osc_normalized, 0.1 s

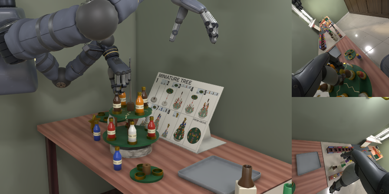R 555 -356 1294, 0 0 -100, 90 -45 0, 96, tips 15 -12 123, 21 106 124, 4 106 125, -13 107 122, -28 104 102. L 442 55 1048, 0 0 -100, -26 97 0, 10, tips 15 -32 124, 24 -58 125, 6 -57 125, -10 -40 65, -21 -39 58. Base. Camera 34 -1324 1409, 35 90 -26, 93 -36 0

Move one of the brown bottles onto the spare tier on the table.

[0.000, 0.000, 0.000, 0.000, 0.000, 0.000, -1.00, 0.000, 0.000, 0.000, 0.000, 0.000, 0.000, 0.000, 0.000, 0.000, 0.000, 0.000, 0.000, 0.000, 0.000, 0.000, 0.001, 0.000, 0.049, 0.000, 0.000, 0.000, 1.00, 0.000, 0.000, 0.000, 0.000, 0.000, 0.000, 0.000, 0.000, 0.000, 0.000, 0.000, -0.008, 0.001, -0.007, -0.008, 0.000, 0.000, 0.000]
